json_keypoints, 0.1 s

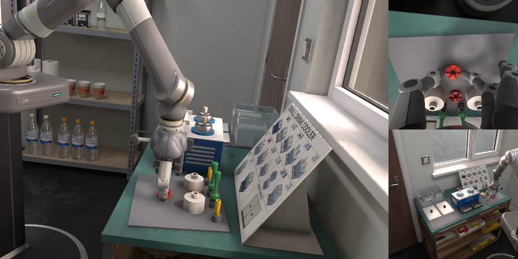R 656 18 34, -1 2 -100, -44 90 2, 35, tips 0 -31 176, 30 107 170, 0 28 178, -30 108 170. Base. Camera 1107 -781 507, -41 86 -31, 88 46 11
{"arm": {"points": [657.3, 16.6, 153.6, 668.1, -6.4, 33.1, 644.1, 43.3, 34.1], "thumb": [0.0, -30.9, 175.8], "index": [30.3, 106.9, 170.3], "middle": [0.0, 27.5, 177.8], "ring": [-30.3, 108.2, 170.1]}, "base": [0.0, 0.0, 0.000]}

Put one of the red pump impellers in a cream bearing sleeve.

{"arm": {"points": [656.6, 26.3, 192.7, 664.3, 10.0, 72.4, 646.9, 46.5, 73.1], "thumb": [0.0, -26.9, 174.7], "index": [30.3, 107.1, 170.1], "middle": [0.0, 21.7, 176.4], "ring": [-30.3, 112.6, 166.8]}}
